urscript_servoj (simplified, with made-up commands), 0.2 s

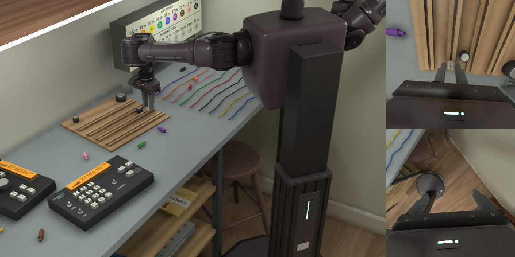R joints 17 136 -7 126 -72 43 123, 326 -394 329, 0 0 -100, 0 -100 0, 110. L joints 81 57 -97 78 -75 -2 52, 511 387 44, -1 0 -100, 85 52 0, 23. Torso joints 804. Base. Camera -1244 736 1038, 81 -25 -53, -31 -95 -3
right: servoj([0.2979, 2.3662, -0.1184, 2.1956, -1.2556, 0.7458, 2.1457])
right: rq_move(0)
left: servoj([1.4170, 1.0022, -1.6984, 1.3579, -1.3047, -0.0289, 0.9067])
left: rq_move(202)
set_torso([0.804])
set_base([0.000, 0.000, 0.0000])

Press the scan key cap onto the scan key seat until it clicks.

right: servoj([0.2987, 2.3662, -0.1191, 2.1960, -1.2558, 0.7457, 2.1454])
left: servoj([1.4013, 0.9975, -1.7007, 1.3500, -1.2868, -0.0325, 0.9031])
set_base([0.000, 0.000, -0.0002])
